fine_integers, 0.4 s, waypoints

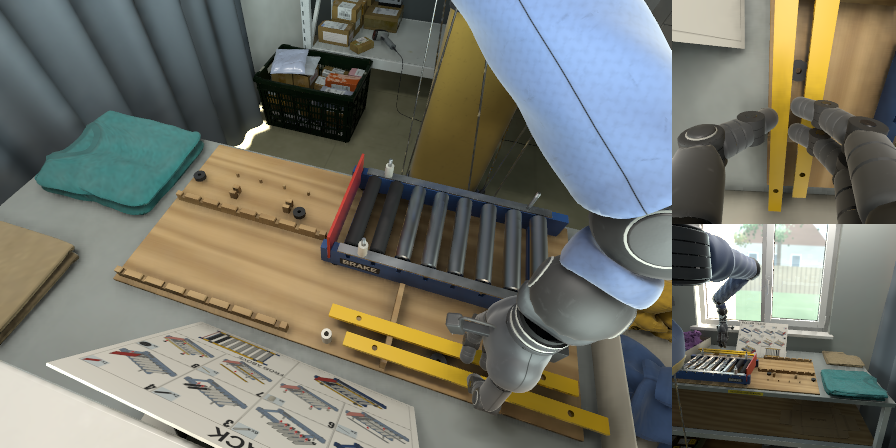R 929 -46 107, 0 0 -100, -100 7 0, 11, tips 0 -18 177, 15 16 178, -15 16 178. Base. Camera 1105 -225 653, -57 -14 -81, -24 97 0
92948,-4591,10657,-21361,23026,-87,1112,0,-1768,17667,1517,1623,17784,-1517,1564,17808,0,0,0

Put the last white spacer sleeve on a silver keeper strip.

92590,-14933,10417,-25211,17518,920,2156,0,-2268,17667,1517,2123,17784,-1517,2165,17808,1,-2,0
